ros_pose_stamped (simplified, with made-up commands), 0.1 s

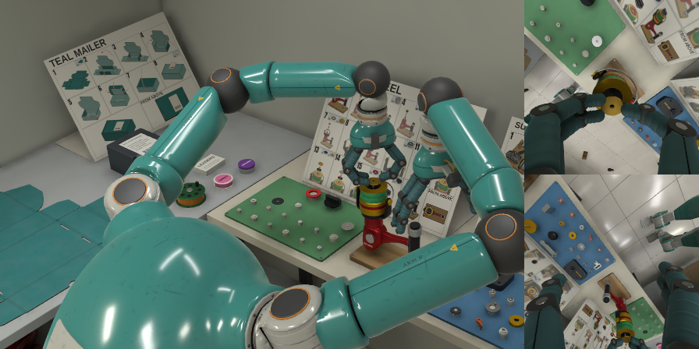R 482 -156 254, 1 0 -100, -90 43 0, 126, tips 0 -75 146, 12 74 147, -12 74 147. L 560 79 188, 1 0 -100, 79 -61 0, 19, tips 0 20 130, 12 -15 131, -12 -16 131. Base. Camera -536 -1011 1153, 51 69 -52, 77 -63 -8
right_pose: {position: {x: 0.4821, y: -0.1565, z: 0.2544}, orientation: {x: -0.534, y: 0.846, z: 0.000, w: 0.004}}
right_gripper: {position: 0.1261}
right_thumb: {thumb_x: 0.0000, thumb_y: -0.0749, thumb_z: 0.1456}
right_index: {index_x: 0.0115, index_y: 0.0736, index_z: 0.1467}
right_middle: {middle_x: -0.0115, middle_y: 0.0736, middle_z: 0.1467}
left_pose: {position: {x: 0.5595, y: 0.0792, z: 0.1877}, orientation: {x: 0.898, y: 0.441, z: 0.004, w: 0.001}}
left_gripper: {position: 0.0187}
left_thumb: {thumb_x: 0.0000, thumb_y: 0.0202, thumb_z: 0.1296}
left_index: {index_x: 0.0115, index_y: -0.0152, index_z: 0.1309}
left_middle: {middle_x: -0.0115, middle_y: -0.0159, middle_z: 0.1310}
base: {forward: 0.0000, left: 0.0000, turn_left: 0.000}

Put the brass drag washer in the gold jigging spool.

right_pose: {position: {x: 0.4822, y: -0.1565, z: 0.2541}, orientation: {x: -0.534, y: 0.846, z: 0.000, w: 0.003}}
left_pose: {position: {x: 0.5629, y: 0.0834, z: 0.1807}, orientation: {x: 0.898, y: 0.440, z: -0.001, w: 0.001}}
left_gripper: {position: 0.0038}
left_thumb: {thumb_x: 0.0000, thumb_y: 0.0163, thumb_z: 0.1277}
left_index: {index_x: 0.0115, index_y: -0.0132, index_z: 0.1304}
left_middle: {middle_x: -0.0115, middle_y: -0.0129, middle_z: 0.1304}
base: {forward: 0.0002, left: 0.0000, turn_left: 0.000}
